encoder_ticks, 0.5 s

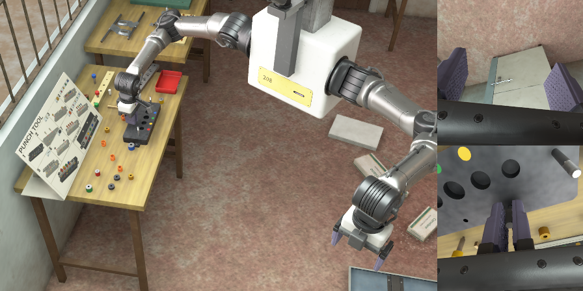R joints -31 66 13 113 -117 80 -93, 307 -519 52, 0 0 -100, 95 33 0, 9. L joints 123 53 -119 63 108 -98 6, 577 511 436, 0 0 -100, 0 100 0, 94. Torso joints 367. Base. Camera 1327 685 1428, -57 -44 -70, -62 78 2
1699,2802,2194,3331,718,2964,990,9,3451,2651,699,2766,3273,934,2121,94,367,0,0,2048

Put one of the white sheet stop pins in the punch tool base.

1716,2789,2169,3319,704,2957,984,0,3452,2651,699,2764,3273,932,2119,94,366,0,0,2048
